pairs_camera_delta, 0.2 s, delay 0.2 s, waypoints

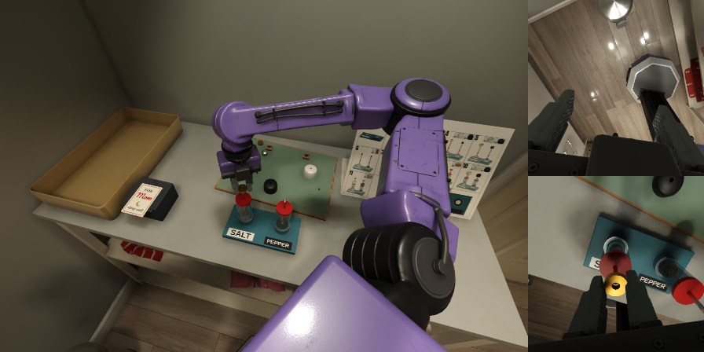R -59 29 621, 0 65 76, 96 -22 18, 25. L -531 257 75, 0 65 76, 73 -52 45, 94. Base. Head -43 50. Camera 682, 0 -65 -76

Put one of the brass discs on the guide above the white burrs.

R: position x=+0 y=+8 z=+10 rotation rx=+0.1 ry=+0.4 rz=+0.6 grip=-10 | L: position x=+0 y=+1 z=-1 | base forward=+0 left=+0 turn_left=+0.0
